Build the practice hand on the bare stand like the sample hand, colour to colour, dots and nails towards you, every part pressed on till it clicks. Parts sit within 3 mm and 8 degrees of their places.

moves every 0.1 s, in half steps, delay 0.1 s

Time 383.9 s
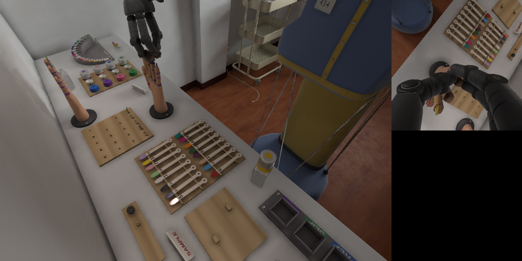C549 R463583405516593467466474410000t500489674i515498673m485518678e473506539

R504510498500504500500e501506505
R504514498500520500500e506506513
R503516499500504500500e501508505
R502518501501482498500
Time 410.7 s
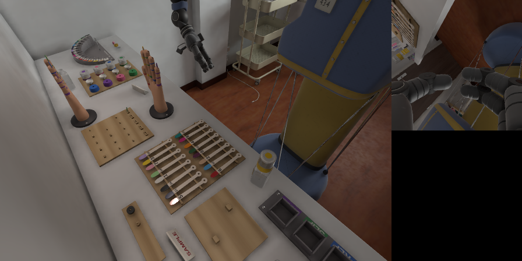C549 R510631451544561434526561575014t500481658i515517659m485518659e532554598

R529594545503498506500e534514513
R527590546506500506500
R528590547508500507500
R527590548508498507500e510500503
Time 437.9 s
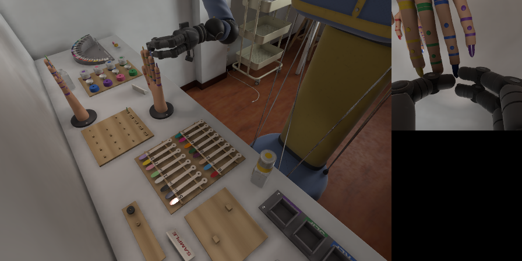C549 R462580406419496441558481421001t500486660i515511661m485508660e508562558

hold
R504500498
R503500499501500498500
R503500499
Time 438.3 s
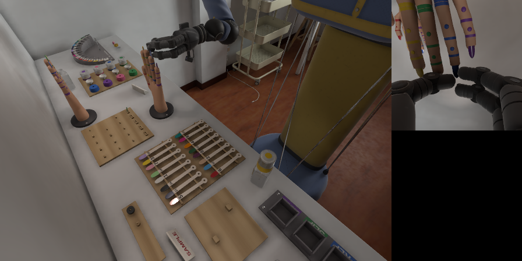C549 R462580405419496441558481421001t500486660i515511661m485508660e508562558

Rt500503498i500497499
hold
hold
Rt500501499i500498499
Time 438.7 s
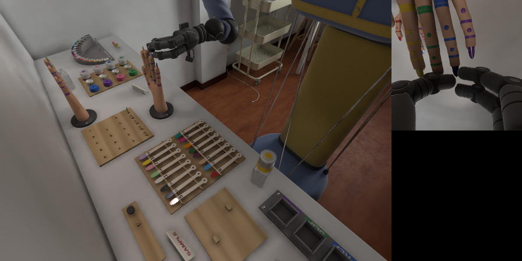C549 R462581405419497441558480421000t500487659i515511661m485508660e508562558

Rt500499500i500500499
Rt500498500i500501500m500502500
Rt500497500i500503500m500503500
Rt500496500i500505500m500505500
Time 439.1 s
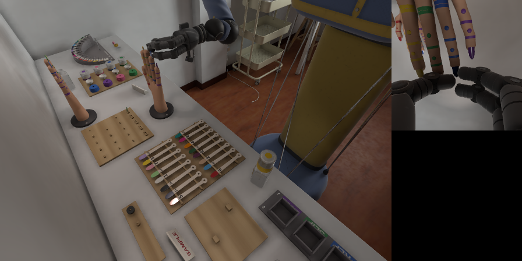C549 R462581405419497441558480421001t500486659i515511660m485508660e508562558

R504496500t500494500i500506500m500507500
Rt500496500m500506500
Rt500499500i500502500
hold
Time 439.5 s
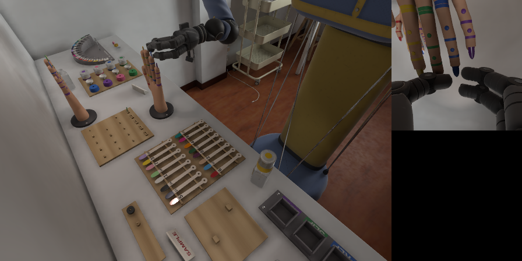C549 R462581406419497441558480421013t500481659i515517661m485515660e508562558

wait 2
R504496500
R506496501
R508494502
R511494504
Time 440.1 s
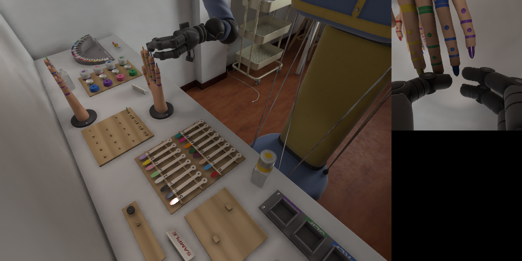C549 R462581406419497441558480421013t500481659i515517661m485517660e508562558

R515492506
R517490510
R519490511
R517490510
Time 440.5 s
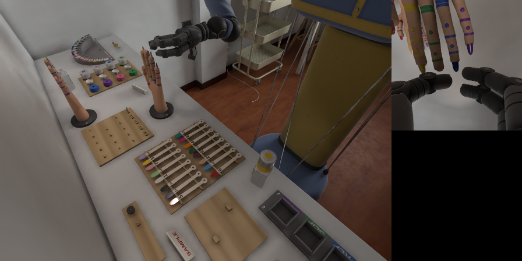C549 R465579408419497441558480421013t500481659i515517661m485517660e509561560

R513490505
R510494503
hold
hold
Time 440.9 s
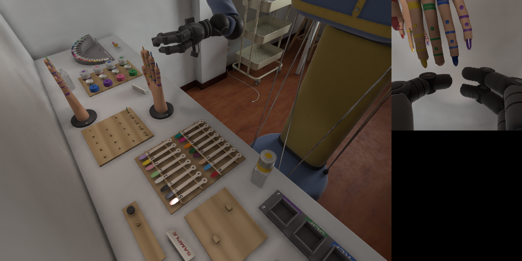C549 R467578409419497441558480421013t500481659i515517661m485517660e510561561

hold
R511486504
R519476511
R524472514
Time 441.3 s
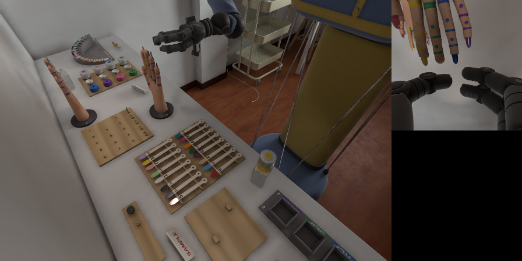C549 R468577410419497441558480421013t500481659i515517661m485517660e510560561

R522474513
R514484508
hold
hold
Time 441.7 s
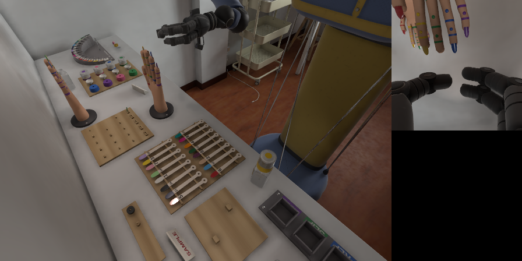C549 R471573413419497441558480421013t500481659i515517661m485517660e511558564

Rm500501501
Rt500492508i500508507m500509508
Rt500470519i500531518m500531519
Rt500447519i500550519m500550519
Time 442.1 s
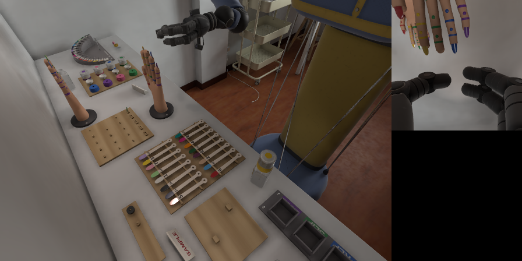C549 R471573413419497441558480421023t500476665i515522665m485522666e512559564

Rt500441508i500557509m500556509
Rt500458499
Rt500478496i500523497m500523497
Ri500511498m500512498
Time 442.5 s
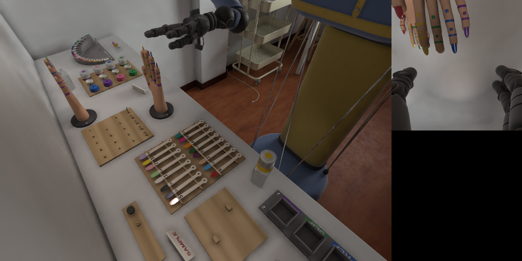C549 R471573413419497441558480421147t500413678i515582680m485582680e512559564

hold
R503496499502500501500t500504499i500497499m500497499
R504492500512494500500t500512500i500488500m500488500
R504488500519486499500t500512500
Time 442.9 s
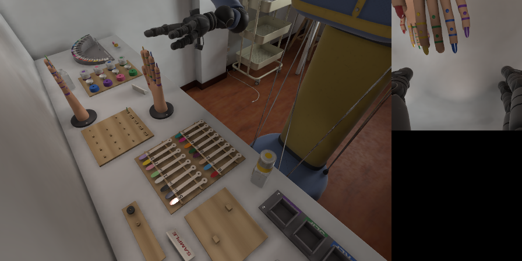C549 R471573412419498441559482421152t500412677i515587679m485587679e511558564

R503484502524480498500t500510499i500489499m500490499
R502484501529478498500t500507499i500489499m500490499
R502484501532476497500t500506500i500489500m500489500
R500486500532476497500t500506500i500488500m500488500
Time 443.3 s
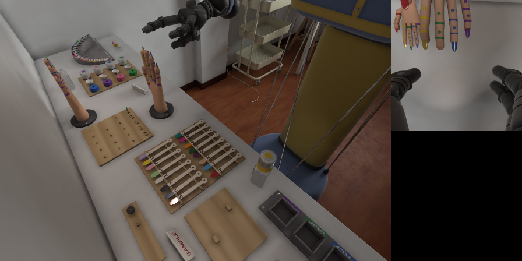C549 R471571413428511431569496428123t500425676i515571678m485572678e508540572

R500486500532476497500t500507500i500487500m500488500
R501486498532476497500t500507500i500488500m500488500
R498486499530476496500t500508500i500488500m500488500
R497488498530476496500t500508500i500488500m500488500
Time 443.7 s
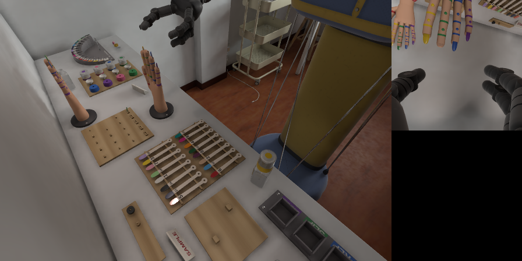C549 R471569412440528425580510440101t500433677i515556678m485557678e507515581

R497488498532476497500t500509500i500488500m500488500
R497490498533476496500t500510500i500488500m500488500
R495492497533476496500t500510500i500488500m500488500
R493492496533476496500t500510500i500495500m500489500
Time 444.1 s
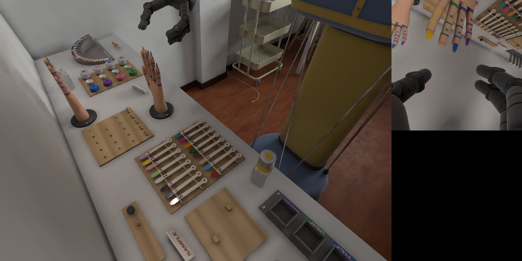C549 R470567412453545424588520458075t500445677i515541678m485543678e509500584

R491490495532478497500t500512500i500495500m500495500
R492490493532478497500t500512500i500496500m500496500
R492492493533478498500t500512500
R491492492533478498500t500507499i500493499m500492499
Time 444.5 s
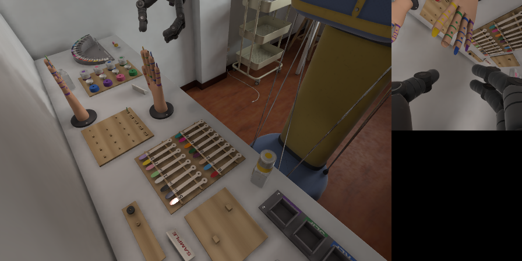C549 R468567411466562430594527478053t500459677i515535678m485535678e504500581

R492492491533478496500t500502500i500499500m500499500
R493494489533478496500t500508499i500494499m500495499
R493496489533478498500t500501500i500502500m500503500
R493496489533478498500
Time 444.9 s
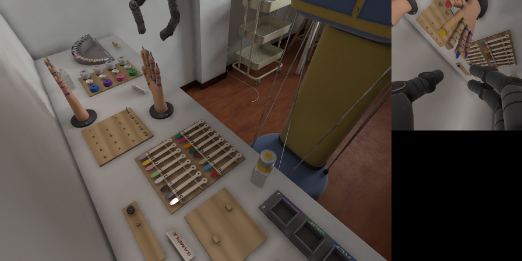C549 R466566410478578441596527501041t500467676i515530677m485530678e492507569

R494496487532478497500e434508418
R496498486532478497500e435490416
R496498486533478498500e436480415
R495498488532480500500e442474416
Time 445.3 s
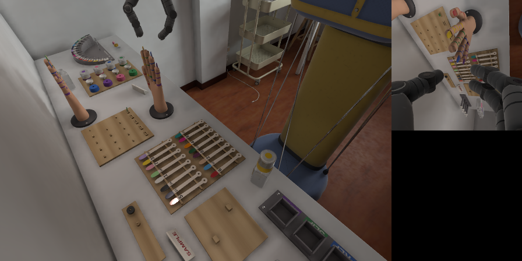C549 R464567409488590457595524522045t500465676i515533678m485533678e478508552

R497500489526482499500e456460433
R499500490522484499500e465440449
R500500493519488499500e471432455
R500498493521488500500e473428452
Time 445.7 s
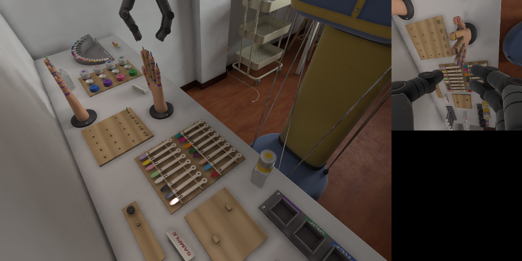C549 R463568407493596472591518538046t500465676i515533678m485533678e469500537

R498498492521486500500
R500502493522484499500e476432449
R500504493522484499500e480414442
R497502494526482499500e479410425
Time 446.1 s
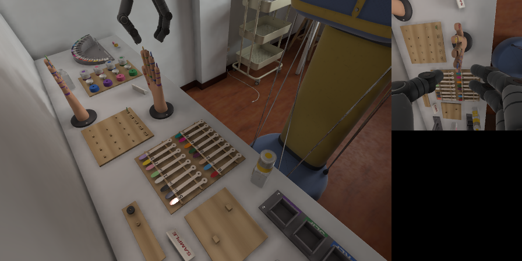C549 R462569406496599487586511550046t500465676i515533678m485533678e463484525

R497506494526484499500e481424424
R495508493516490500500e490450446
R499510495509494501500e494482471
hold
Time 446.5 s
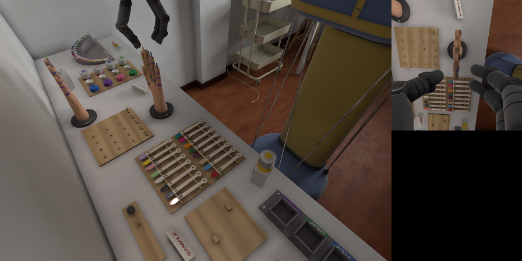C549 R460571405497600501581502559046t500465676i515533678m485533678e459468510

hold
hold
hold
hold
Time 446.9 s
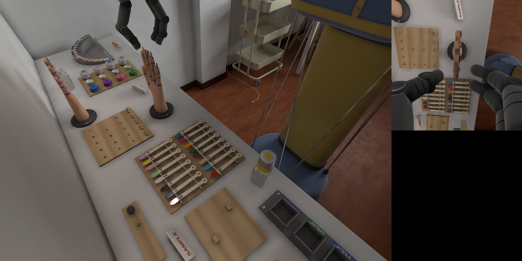C549 R460571405497600502580502560046t500465676i515533678m485533678e459467508

R502506497e500502500
R504518498e500496496
R504538498e501484491
R503558499e501474482
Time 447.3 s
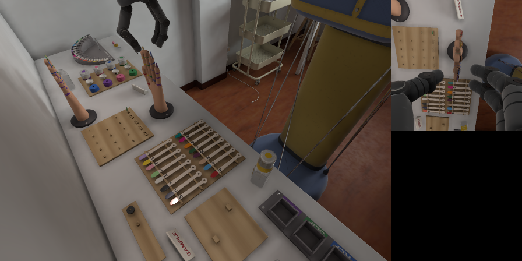C549 R460575405497600502580501560046t500465676i515533678m485533678e459466507

R503572499e499480478
R504578500e495506481
R503574499e492530491
R503564499
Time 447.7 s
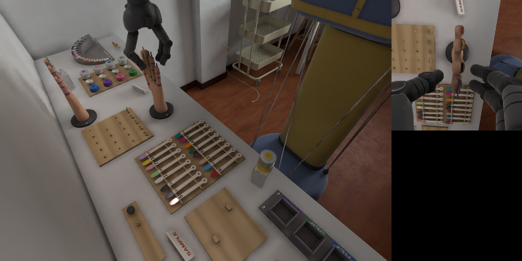C549 R460592405497600502580501560046t500465676i515533678m485533678e458463502

R504546500
R504528500e496536507
R504512500e498528508
Re500514504
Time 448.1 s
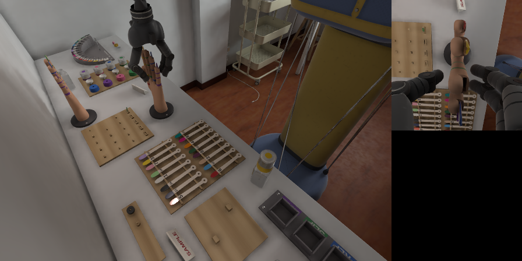C549 R460601405497600502580501559046t500465676i515533678m485533678e457470500

hold
hold
R503508499
R503520499499498502500
